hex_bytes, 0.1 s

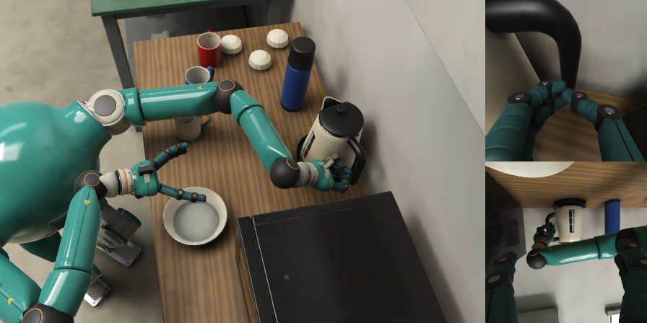R -98 949 537, 90 28 33, -35 1 94, 126, tips 0 -75 146, 12 74 147, -12 74 146. L 309 1028 575, 78 56 29, 35 0 -94, 0, tips 0 2 144, 12 -8 147, -12 -4 146. Camera 1145, 3 86 51, 100 -3 0

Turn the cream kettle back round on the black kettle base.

80080180080080080000080080080080080080080080080082E7FC8448338017D3FFF800800800800800800800800800
